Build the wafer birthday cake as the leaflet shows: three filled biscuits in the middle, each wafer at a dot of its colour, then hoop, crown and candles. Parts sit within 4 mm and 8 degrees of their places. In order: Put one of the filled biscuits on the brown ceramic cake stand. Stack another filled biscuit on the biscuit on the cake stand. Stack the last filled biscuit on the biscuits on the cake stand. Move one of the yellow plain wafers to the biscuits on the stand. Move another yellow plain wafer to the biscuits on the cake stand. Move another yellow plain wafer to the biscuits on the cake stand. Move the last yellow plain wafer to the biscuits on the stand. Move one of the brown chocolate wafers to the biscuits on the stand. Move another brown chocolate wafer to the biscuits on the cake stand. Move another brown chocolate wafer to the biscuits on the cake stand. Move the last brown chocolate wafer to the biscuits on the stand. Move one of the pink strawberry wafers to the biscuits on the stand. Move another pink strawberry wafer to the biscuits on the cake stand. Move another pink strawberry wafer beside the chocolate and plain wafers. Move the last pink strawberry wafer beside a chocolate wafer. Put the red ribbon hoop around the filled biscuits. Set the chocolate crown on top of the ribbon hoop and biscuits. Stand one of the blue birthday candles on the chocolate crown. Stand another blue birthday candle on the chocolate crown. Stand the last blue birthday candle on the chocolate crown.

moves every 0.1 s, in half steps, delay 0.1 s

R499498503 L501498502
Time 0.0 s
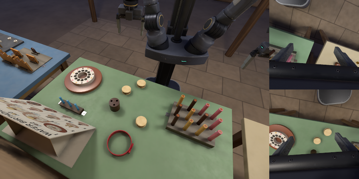C551 R495594420500600500599500484110e511523496 L648607369500600500599500484110e658526443

B504502499
R501500502 B513506496
B525511491
B537516487
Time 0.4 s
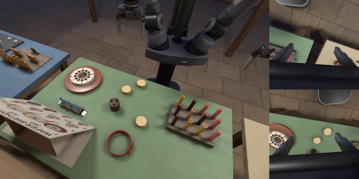C551 R495594418500600500599500483110e511523494 L648607365500600500599500483110e658526440

B546521484
L501502497 B553524482
B556524481
B556524481
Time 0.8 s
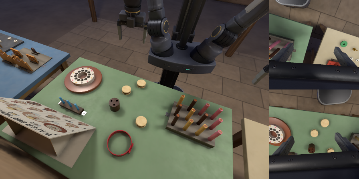C551 R498594400500600500598500479110e517523477 L648607340500600500598500479110e661526417

B553523481
B546521483
B537517487
B527512491
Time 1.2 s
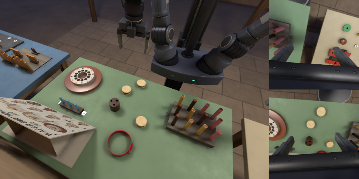C551 R499594382500600501596500473110e522523457 L645607314500600500596500473110e663526389

B515506495
hold
hold
hold
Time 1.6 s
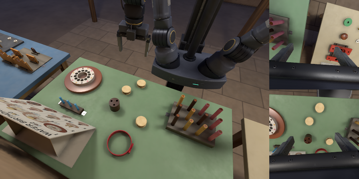C551 R499594378500600500596500472110e524523451 L645607308500600500596500472110e664525380

hold
hold
hold
R501498504
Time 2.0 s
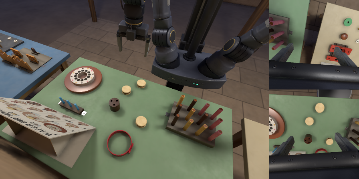C551 R499594377500600500596500472110e524523451 L644607307500600500596500472110e664526380

hold
hold
hold
R500494503 L500492503
R500480503e500482500 L500480503e500482500
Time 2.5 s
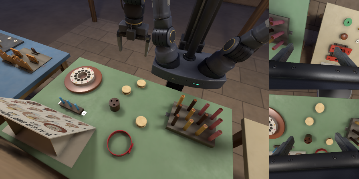C551 R499594378500600500596500472110e524523451 L644607308500600500596500472110e664526380

R501462502e500464500 L501462502e500464500
R501452502e500456500 L501452502e500454500
R501450502e501456502 L501450504e501456502
R500452503e501458502 L500452503e501458502
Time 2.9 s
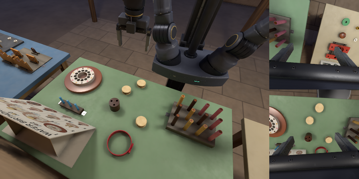C551 R499586377500600500596500472110e524517451 L644599308500600500596500472110e664519380

R500464503e500458500 L501464502e499460498
R500482503e499470498 L501482502e499470496
hold
hold
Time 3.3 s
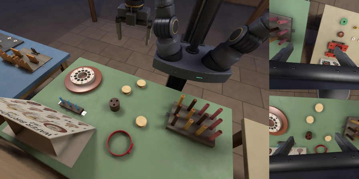C551 R499580378500600500596500472110e524509451 L644593308500600500596500472110e664511380

hold
hold
R504512492500500500472
R506528479
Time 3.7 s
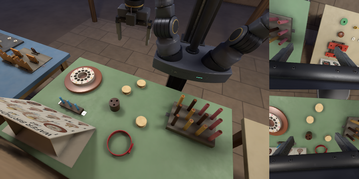C551 R499580377500600500596500472110e524509451 L644593308500600500596500472110e664511380

R509550461
R511568447
R513578440
R513578440
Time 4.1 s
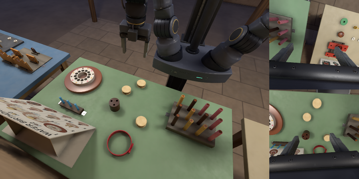C551 R501593368500600501596500472082e517509442 L644593308500600500596500472110e664511380

R514580439
R513578437
R513580437
R512580439
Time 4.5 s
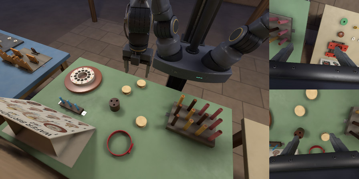C551 R504610354500600501596500472082e507513425 L644593308500600500596500472110e664511380

R512580439
R513580437
R513578437
R512580439
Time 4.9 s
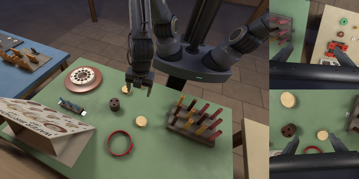C551 R507627341500600501596500472082e501521406 L644593308500600500596500472110e664511380

R512578439
R512576439
R513576440
R511574447e498564434
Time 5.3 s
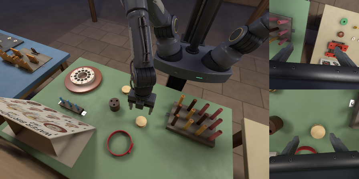C551 R510644327500600501596500472082e499533387 L644593308500600500596500472110e664511380

R506562464
R502544483
R501522494
hold
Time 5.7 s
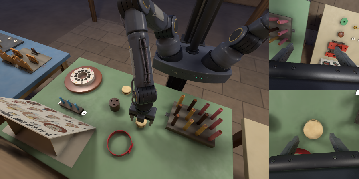C551 R511657321500600501596500472082e499543376 L644593308500600500596500472110e664511380

R500498503
hold
hold
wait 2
R500496503
